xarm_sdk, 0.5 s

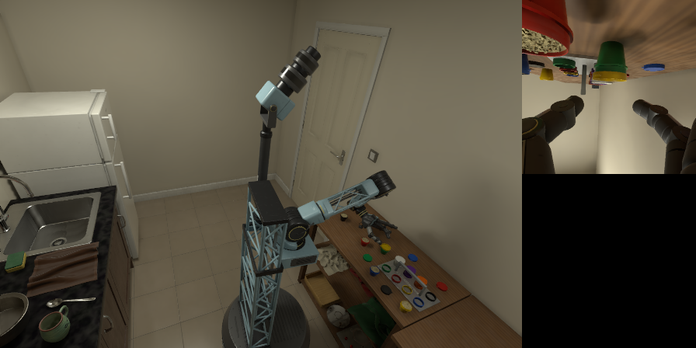R 737 36 100, 31 -87 -38, 94 34 0, 68, tips 0 -47 176, 30 123 158, 0 44 178, -30 125 157. Base. Camera -406 -870 1261, 25 81 -53, 96 -25 7
arm.set_servo_cartesian([737.5, 35.7, 99.8, 179.6, 67.8, 109.4])
arm.set_gripper_position(379)
arm.move_thumb(0.0, -47.2, 175.8)
arm.move_index(30.3, 123.4, 158.2)
arm.move_middle(0.0, 43.9, 178.3)
arm.move_ring(-30.3, 125.1, 156.6)
base.move(0.0, 0.0, 0.0)

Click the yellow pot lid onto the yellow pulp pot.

arm.set_servo_cartesian([746.2, 11.7, 63.0, 179.8, 67.8, 109.5])
arm.set_gripper_position(381)
arm.move_thumb(0.0, -46.8, 175.8)
arm.move_index(30.3, 125.9, 156.4)
arm.move_middle(0.0, 44.3, 178.3)
arm.move_ring(-30.3, 124.8, 156.6)
